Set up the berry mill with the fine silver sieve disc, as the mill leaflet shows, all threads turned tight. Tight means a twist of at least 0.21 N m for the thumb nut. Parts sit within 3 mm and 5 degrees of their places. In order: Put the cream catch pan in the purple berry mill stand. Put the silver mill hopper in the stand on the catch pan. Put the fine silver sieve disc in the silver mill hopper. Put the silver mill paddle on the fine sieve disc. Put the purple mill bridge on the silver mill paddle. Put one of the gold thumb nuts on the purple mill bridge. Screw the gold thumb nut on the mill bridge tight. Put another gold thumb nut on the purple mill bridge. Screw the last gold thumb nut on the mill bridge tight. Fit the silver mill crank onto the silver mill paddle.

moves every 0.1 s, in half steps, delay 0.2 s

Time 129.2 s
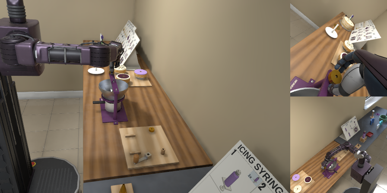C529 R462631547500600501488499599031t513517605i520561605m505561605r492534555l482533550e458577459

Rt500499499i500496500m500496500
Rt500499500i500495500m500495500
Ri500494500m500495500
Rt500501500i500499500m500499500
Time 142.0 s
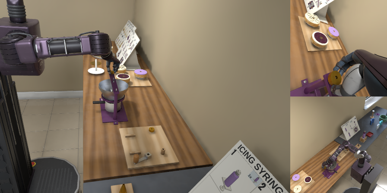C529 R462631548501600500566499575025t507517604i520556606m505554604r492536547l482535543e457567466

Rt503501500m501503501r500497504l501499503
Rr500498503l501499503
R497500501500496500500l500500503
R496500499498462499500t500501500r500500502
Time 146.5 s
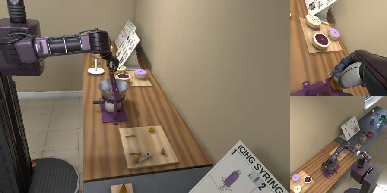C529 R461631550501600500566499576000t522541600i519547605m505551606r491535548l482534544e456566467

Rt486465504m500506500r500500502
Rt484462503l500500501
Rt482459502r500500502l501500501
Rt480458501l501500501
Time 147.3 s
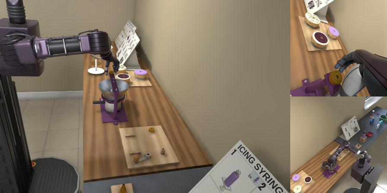C529 R462631547501600500566499575056t505495602i520564606m505564606r492534555l482532549e456566466

hold
hold
R498500499500498500500
R498500499500470500500
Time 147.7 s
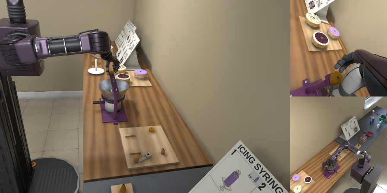C529 R462631548501600500566500575039t512513605i520564606m505564606r492534555l482532550e456566466

R497500495497428501500e506490468
R498500493500412500500e504486474
R501498498502418501500
R501498503503424499500e509554486
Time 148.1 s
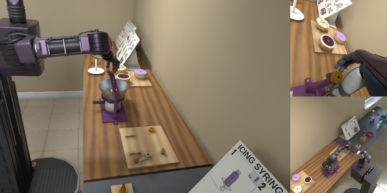C529 R461631548500600499545501589037t512514605i520564606m505564606r492534555l482532550e457566463

R499498504502440501500t500504500i500494500m500495500e508576488
R497500501502470501500
R498500499500490500500t500504500i500493500m500494500
Rt500504500i500493500m500494500
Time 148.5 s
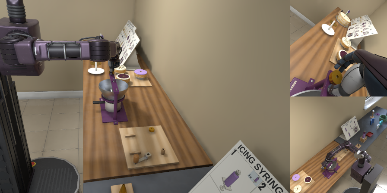C529 R461631547501600500496500600037t512515605i520564606m505564606r492534555l482532550e458574460

Rt500504500i500493500m500494500
Rt500505500i500493500m500494500
Rt500505499i499496499m500497499
Rt501516495i498492496m500493496r500500498l500501499
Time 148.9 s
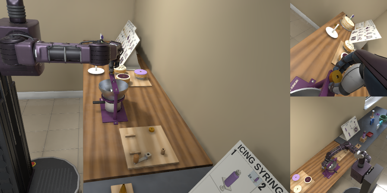C529 R461631547500600500488500599024t512519605i521555606m505557606r492534555l482532550e458576460

Rt503527491i497487495m500488494l501500498
Rt503528489i498486494m499487493r500500497
R499498502501506498500t503528489i498485494m499486494l501500498
R499498502501516498500t503528490r500500498l500500498
R497498501500524500500i497485495m500487495r500500498l500500498
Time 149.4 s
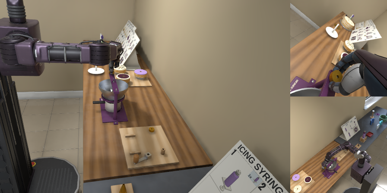C529 R461631547500600500488500599020t513521604i521553605m505555605r492534553l483533548e458576460

R497498501500528500500r500500498l500500498
R499498502500528500500
R499498502500528500500r500500498l500501498
R499498502500528500500
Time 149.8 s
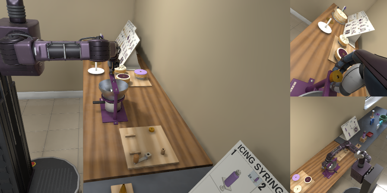C529 R461631547501600500506500600020t510521604i521553605m505555605r492534551l482533545e458572460

R501498503500528500500t509528490r500501498
R501498503500530500500
R501498503500530500500t512528489l500501499e497486510
R501498503501528498500
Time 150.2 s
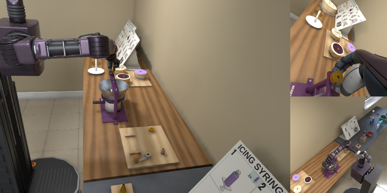C529 R461631547500600500526500597019t507521604i521551605m505555605r492534549l482534544e458569460

R503498503499528497500t515528489m499485494r500501499
R503498503498530499500
R503498503500530500500t517529489
R504498501500530500500
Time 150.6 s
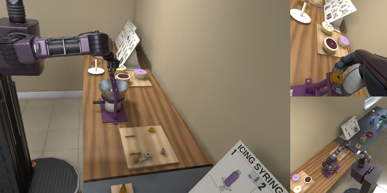C529 R461631548501600500545500589019t505521604i522551605m505555605r492535548l482535543e457567462

R499498502500530500500t518529488i496486494m500488494r499501499
R494500505498524499500i495484493m501491495
R494498506500512500500
hold
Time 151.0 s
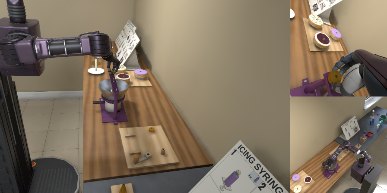C529 R462631547501600500563499578018t507521604i522553605m504552604r491536547l482535543e457568464

R489498507t517529488m500494497
hold
Rt510517496i500490497m500497499
Rt501502500i500499500m500499500
Rt500498500i500502500m500502500
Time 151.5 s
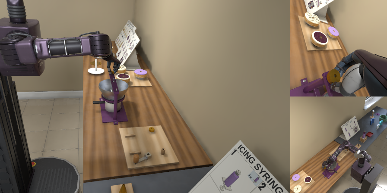C529 R463631547501600500565499576018t509521604i518554605m505550603r491536547l482535543e457568465

Rt501497500i499504500m500504500
Rt503493499i499510499m500509500r500500501l500500501
Rt505494500i500509500m500512501r500499504l500499503
Rt505496500i501506500m500510501r501497504
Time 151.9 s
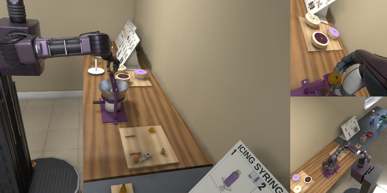C529 R462631548501600501565499576026t507517604i518557606m505554604r491536547l482535543e457568465

Rt503500501m500505501r500499504l501499504
R498500499498482499500i501500500r500501503l500500503
R495502496497442501500t500502500r500500503e504490474
R495500496497414501500r500500502e503482471
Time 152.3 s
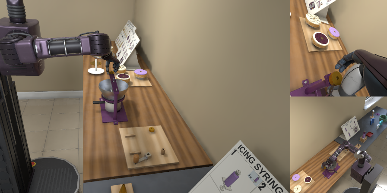C529 R462631548501600500564499577039t512513604i519564605m505565605r492534552l482533547e457568465

R499498497500414500500t500501500l500500501
R502496501503422499500r500500501
R499498502502434501500t500505500i500495500m500496500r500499502l501499502e507560492
R497500501502462501500
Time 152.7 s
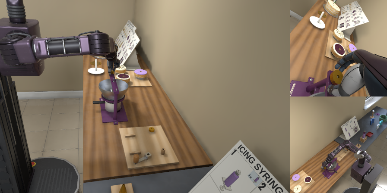C529 R461631547501600499519501598038t513514604i520564605m505565605r492535554l481534548e457566461

Rt500505500i500495500m500495500
Rt500504500i500495500m500496500
Rt500504500i500495500m500496500
Rt500499500i500495500m500496500
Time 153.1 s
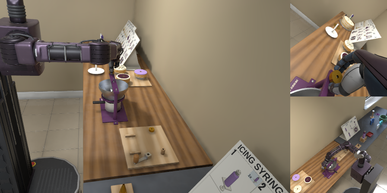C529 R461631547500600500488500599028t513519604i520559605m505560605r492534556l482533550e458575460

Rm500496500
Rt500503500m500499500
Rt501515497i499493498m500495498r500500498l500500499
Rt502525492i499489496m500491496l500500498
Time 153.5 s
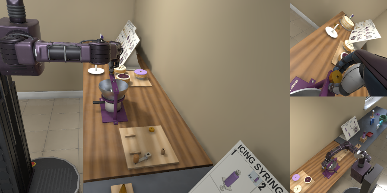C529 R461631547500600500488500599025t512518605i520555606m505557605r492534556l482533550e458575460

R497500501500502500500t503529489i498486494m499488494r500500497l501500498
R497498501500512500500l501500498
R499498502500522500500t503528490i498485495m499487495r500500498l501500498
R499498502500528500500r500500498
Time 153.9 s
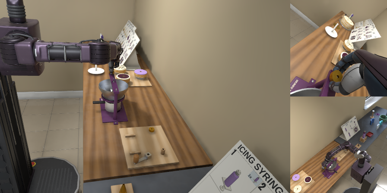C529 R461631547500600500490500600021t513521604i520554605m505556604r492534553l482533548e458574460

R499498504501528498500r500500498l500500498
R499498504501528498500t504523492i497488496m501489496r500500498l500500498
R499498504500528500500t505521494i497490497m501491497r500500498
R499498504500530500500t507524492i497489496m500489496r500500498l500501498
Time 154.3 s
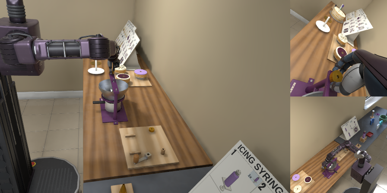C529 R461631547501600500507500600020t510521604i521553605m504555605r492533551l483533546e458570460

R499498502500530500500t508527490i497488496m499488495r500501498
R501498503500528500500t510529489i497487495m499487494
R501498503500528500500t512529489r500501499l500501499
R501498503500528500500m499486494r500501499
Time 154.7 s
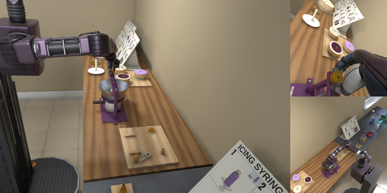C529 R461631548500600500531500595020t506521604i521552605m505556605r492534549l482534544e457567461

R503498503498530499500t515529489e496492511
R503498503498530499500
R503500503498530499500t517530488r499501499
R501500503500530500500
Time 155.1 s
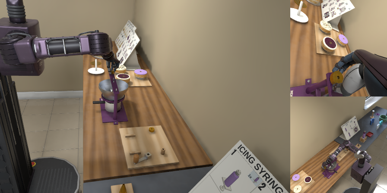C529 R461631548500600500549500587019t505521604i521551605m505556605r492535548l482535543e457567463

R497498503500526500500t518530488i496486495m500490496
R494498505500516500500
R494500505t519530488i496484494
hold
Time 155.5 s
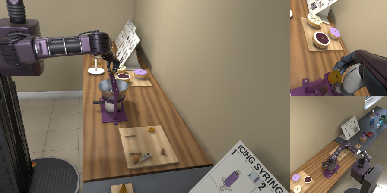C529 R462631547500600500565500576019t506522604i521553605m505553604r491536547l482535543e457567465

hold
Rt512520494i499489496m499495498
Rt502505499i500497499m500499500
Rt499499500i500501500m500503500
Rt500497500i499504500m501505500
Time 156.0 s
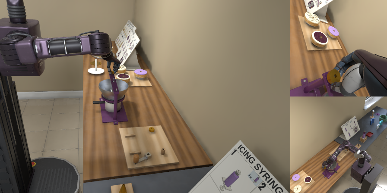C529 R463631547501600500566499575018t508521604i520554606m505551604r491536547l482535543e457567465

Rt502495500i499507500m501507500r500500501l500500501
Rt506491500i500511500m500513501r500500503
Rt507492500r500499503l500498504
Rt504497500m500506501r500499505l500499503
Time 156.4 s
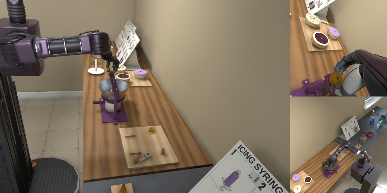C529 R462631548500600500566500575030t507516604i519559606m506558604r491535548l482535544e456567466

Rt502501500i501501500m500501500l501498503
Rr500500503l501499502
R497494501t500502500l501499502
R497476501r500500502
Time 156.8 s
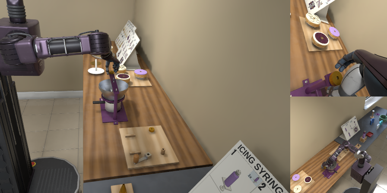C529 R462631548500600500566500575042t512512604i520566606m506566605r491534553l482533547e456567466

R498460499l500500501
R498454499
R497458501l500501501e494466498
R497476501e496478501
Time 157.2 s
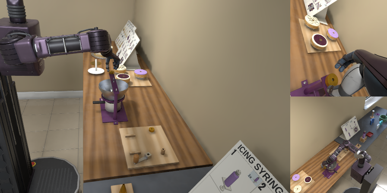C529 R462625548500600500566500575040t513513604i520566606m506566605r491534555l482532549e456564465

R497492501
Rr500499501
hold
hold
hold
